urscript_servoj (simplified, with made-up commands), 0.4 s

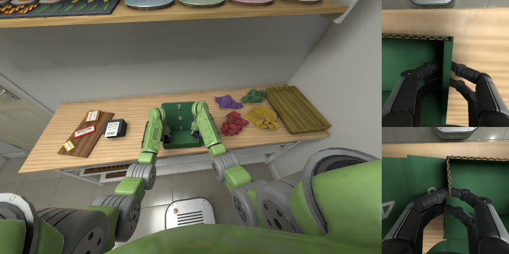R joints -10 9 33 58 137 124 57, 547 -118 907, 0 0 -100, 0 100 0, 0, tips 18 2 142, 18 15 143, -18 6 142, -18 -8 142. L joints -10 15 21 62 138 121 56, 554 112 889, 0 0 -100, 5 100 0, 6, tips 18 11 143, 18 -10 142, -18 -11 143, -18 10 142. Torso joints 824. Base. Camera 104 -10 1659, 56 -7 -83, -13 -99 0
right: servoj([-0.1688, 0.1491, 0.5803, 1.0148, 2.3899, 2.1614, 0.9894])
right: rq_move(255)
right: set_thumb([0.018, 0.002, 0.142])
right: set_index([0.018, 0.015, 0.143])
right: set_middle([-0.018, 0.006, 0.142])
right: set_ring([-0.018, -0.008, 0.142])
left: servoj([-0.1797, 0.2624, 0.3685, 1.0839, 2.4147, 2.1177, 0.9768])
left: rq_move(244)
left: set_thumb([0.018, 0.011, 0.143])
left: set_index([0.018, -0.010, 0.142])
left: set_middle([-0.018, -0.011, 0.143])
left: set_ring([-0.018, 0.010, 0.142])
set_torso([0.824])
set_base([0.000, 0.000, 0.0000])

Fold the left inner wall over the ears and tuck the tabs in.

right: servoj([-0.1690, 0.1506, 0.5806, 1.0132, 2.3890, 2.1638, 0.9899])
right: set_thumb([0.018, 0.019, 0.130])
right: set_index([0.018, -0.008, 0.132])
right: set_middle([-0.018, -0.003, 0.137])
right: set_ring([-0.018, 0.001, 0.137])
left: servoj([-0.1799, 0.2728, 0.3431, 1.0691, 2.4380, 2.0770, 0.9983])
left: rq_move(245)
left: set_thumb([0.018, 0.010, 0.144])
left: set_index([0.018, -0.010, 0.143])
left: set_middle([-0.018, -0.011, 0.144])
left: set_ring([-0.018, 0.008, 0.144])
set_base([0.000, 0.000, 0.0001])
